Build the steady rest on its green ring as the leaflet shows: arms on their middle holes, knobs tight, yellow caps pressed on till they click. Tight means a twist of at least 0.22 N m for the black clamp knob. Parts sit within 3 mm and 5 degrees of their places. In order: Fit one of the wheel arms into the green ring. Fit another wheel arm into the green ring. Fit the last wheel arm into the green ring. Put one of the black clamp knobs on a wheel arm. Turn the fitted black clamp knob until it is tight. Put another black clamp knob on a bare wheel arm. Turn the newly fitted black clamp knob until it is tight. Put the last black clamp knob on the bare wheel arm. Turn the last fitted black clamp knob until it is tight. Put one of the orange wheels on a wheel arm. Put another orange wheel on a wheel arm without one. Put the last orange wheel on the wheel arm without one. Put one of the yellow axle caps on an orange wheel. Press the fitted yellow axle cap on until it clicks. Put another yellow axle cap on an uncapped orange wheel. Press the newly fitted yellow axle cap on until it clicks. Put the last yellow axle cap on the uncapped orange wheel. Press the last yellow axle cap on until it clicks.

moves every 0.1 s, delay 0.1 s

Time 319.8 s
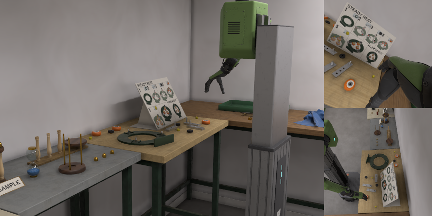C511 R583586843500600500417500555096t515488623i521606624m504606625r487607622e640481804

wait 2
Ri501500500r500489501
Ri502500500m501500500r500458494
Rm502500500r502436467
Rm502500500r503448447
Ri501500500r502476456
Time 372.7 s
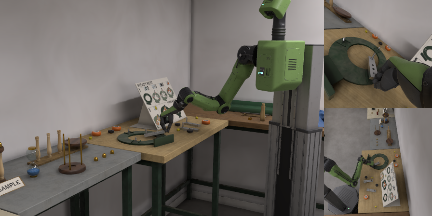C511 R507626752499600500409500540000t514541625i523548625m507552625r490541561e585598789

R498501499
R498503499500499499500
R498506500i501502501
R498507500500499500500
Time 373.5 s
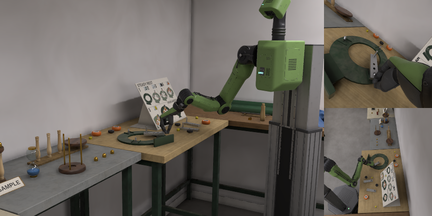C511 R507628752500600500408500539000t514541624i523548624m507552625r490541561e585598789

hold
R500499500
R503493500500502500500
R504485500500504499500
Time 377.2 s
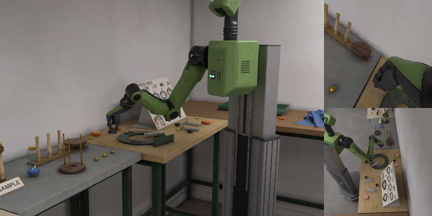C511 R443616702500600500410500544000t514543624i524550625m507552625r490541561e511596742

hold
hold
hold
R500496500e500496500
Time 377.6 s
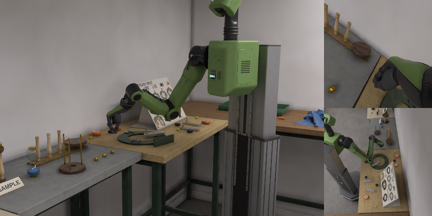C511 R443615702500600500410500544000t514543624i524550625m507552625r490541561e512596742

R500490500e500490500
R500483500e500483500
R500478500e499479500
R500474500e498478499
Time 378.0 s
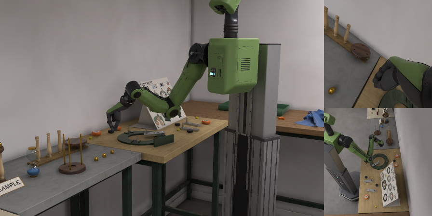C511 R443611702500600500410500544000t514543624i524550625m507552625r490541561e511592742

R501474500e498478499
R501478500e500479500
R500480500e500479500
R500480500e500479500
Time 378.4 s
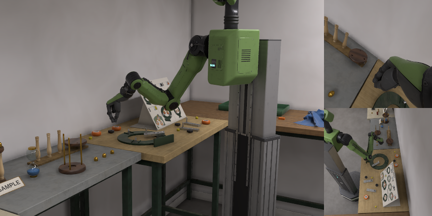C511 R443600702500600500410500544000t514543624i524550625m507552625r490541561e511583742

R500479500e500479500
R500478500e500479500
R500479500e500479500
R500479500e500479500
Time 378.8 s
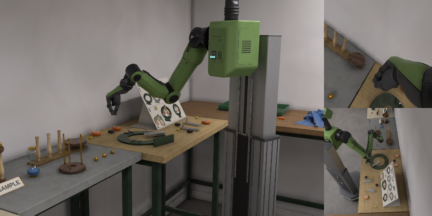C511 R443591702500600500410500544000t514543624i524550625m507552625r490541561e511573742

R500480501e501479501
R500479500e501479501
R501480500e501479500
R501483500e502480501
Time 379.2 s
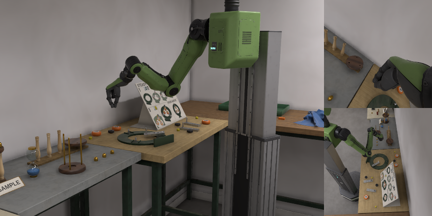C511 R443582702500600500410500544000t514543624i524550625m507552625r490541561e511564742

R500489500e503484501
R500495500
hold
hold
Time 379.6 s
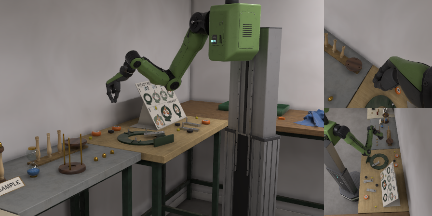C511 R443577702500600500410500544000t514543624i524550625m507552625r490541561e512557742

hold
hold
R507509506499504499500t500504499
R515520513499508499500t500496500i501506501m500505500r500500501
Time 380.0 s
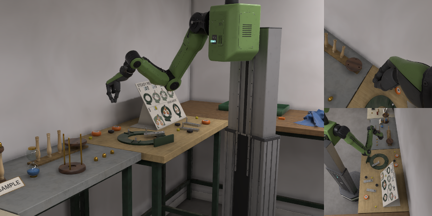C511 R443577702500600500410500544000t514543624i524550625m507552625r490541561e512558742

R523528521499511498500t500481501i502520502m500516501r500499503
R528532526499513498500t500476501i502529501m501521501r500499505
R532533528499515499500t500474500i500519500m500522500
R533531529499515499500i498513498m499515499
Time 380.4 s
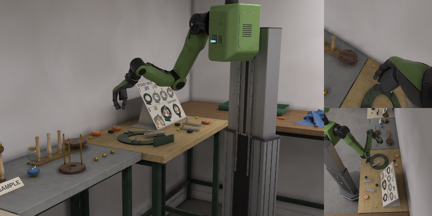C511 R452588710502600498418503558023t514529625i525567627m507566626r490540564e520558751

R534529530500515499500m499508499
R535526530500515499500i499504499
R536524531500514499500t501499500
R537522532501514500500t501500500
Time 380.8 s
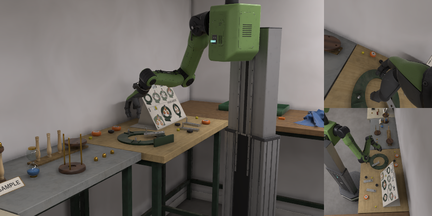C511 R467601723503600496433505575052t514513625i523580625m506580625r490540566e532554762

R538519533501514500500
R539516533502514500500
R540514533502514500500
R539511532502514501500
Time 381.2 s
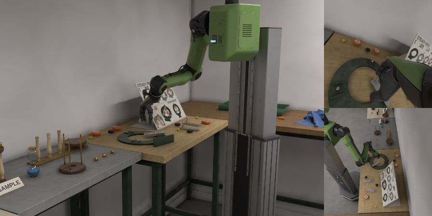C511 R483610738502600497451503587052t514513624i523580625m506580625r490540566e543547773

R533507527502512501500
R524504520502508501500
R513502511501504500500
hold
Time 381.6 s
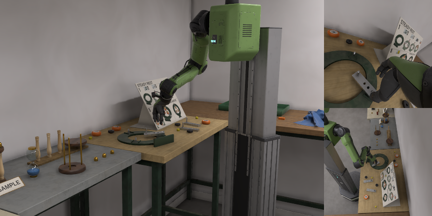C511 R497613750500600500466500594052t515513624i523580625m506580625r490540566e550539780

hold
R500500499
hold
hold
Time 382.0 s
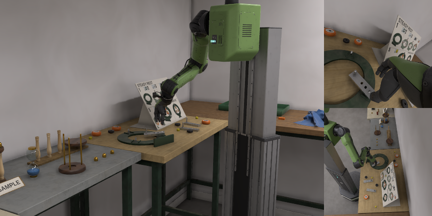C511 R498614751500600500467500594052t515513624i523580625m506580625r490540566e550538780

R497505499500503500500
R493511498500506500500
R492517497500510500500
R493522498500513500500
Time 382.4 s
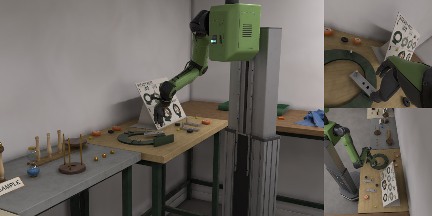C511 R496617750500600500473500596052t515513624i523580625m506580625r490540566e550542778

R496524499500514500500
R499523499500513500500
R501517499500510500500
R501511500500506500500
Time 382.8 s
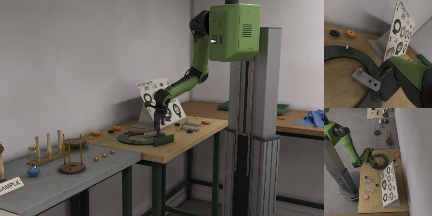C511 R495627750500600500493500600052t515513624i523580625m506580625r490540566e550551769

R500505500500503500500
hold
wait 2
Rt500505500i500495500m500495500
hold
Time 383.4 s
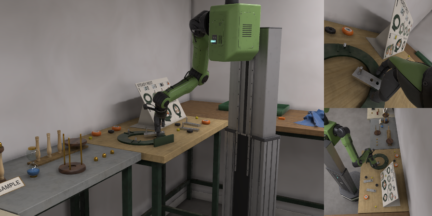C511 R495629750500600500497500600052t515513624i523580625m506580625r490540566e550553766

Rt500505500i500495500m500495500
Rt500505500i500495500m500495500
Ri500495500m500495500
Rt500504500i500495500m500495500
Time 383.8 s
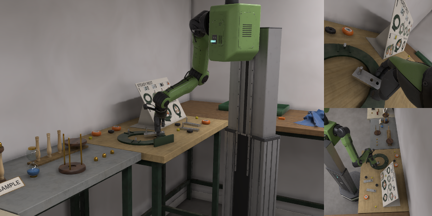C511 R495629750500600500497500600041t515518625i523575625m506575625r490540566e550553766

Rt500505500i500495500m500495500
Rt500505500i500495500m500495500
Rt500505500i500495500m500495500
Rt500500499i500495500m500499500
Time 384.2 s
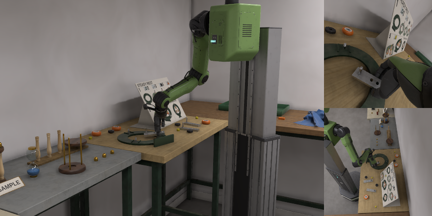C511 R495629750500600500497500600031t515522625i523569625m506569625r490540566e550553766

Rt500503500i500499500
Rt501516496i499494498m500493497r500500499
Rt503529491i498489496m500487495r500500497
Rt504538485i498484494m499483492
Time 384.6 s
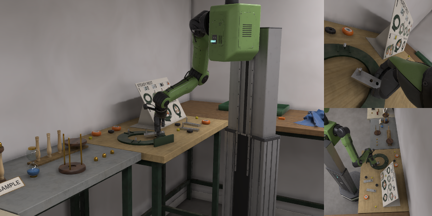C511 R495629750500600500497500600029t515523625i524565625m506568625r490540566e550553766

Rr500500497
Rr500500497
Rm499482493
Rr500500497
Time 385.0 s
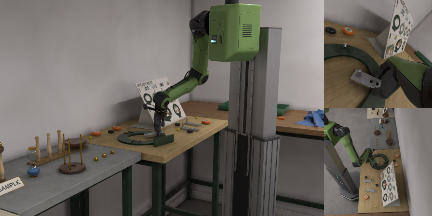C511 R495629750500600500496500600027t514524625i523563624m506568625r490540562e550553766

hold
R501499500r500501497
R501497500500499500500
R501495500500498500500
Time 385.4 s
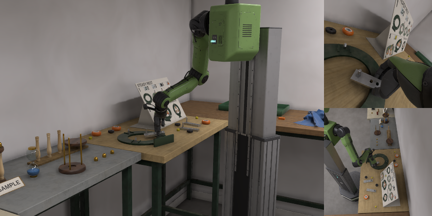C511 R495629750500600500496500600026t514524625i523563624m506568626r490541559e550553766

R501493500500497500500r500501498
R501493499500497500500t504534487i498483494m500486494
R500494499500497500500
R500494499500497500500
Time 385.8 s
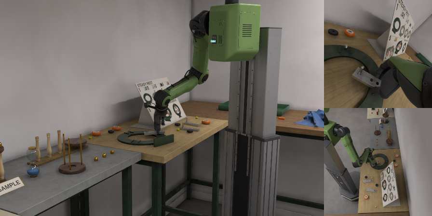C511 R495626750500600500493500600024t515526624i524565625m506566625r490542556e550552768

R500494499
R500494499500498500500
R500494500500497500500
R500494500500497500500
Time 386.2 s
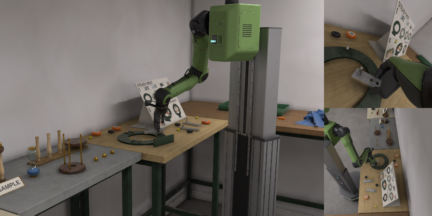C511 R495624749500600500489500599024t515526624i524565625m507566625r490542556e550550769

hold
R500498499
hold
hold
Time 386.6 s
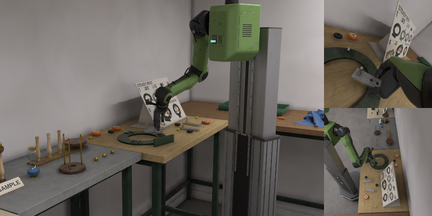C511 R495622749500600500486500599024t515526624i524565625m507566625r490542556e550549770

R503493500499495501500
R505486501498490502500
R509477502497485503500
R511470503496484504500
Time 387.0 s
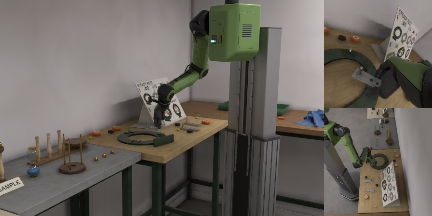C511 R496618749498600498476501597024t515526624i524565625m507566625r490542556e551545774

R510471502496487504500
R508478500497492503500
R504488499
hold
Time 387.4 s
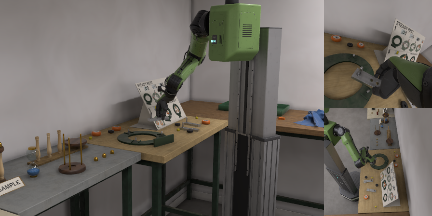C511 R500607750494600493460504592024t515526624i524565625m507566625r490542556e548528787

R501500500500500500500
hold
hold
R500500500
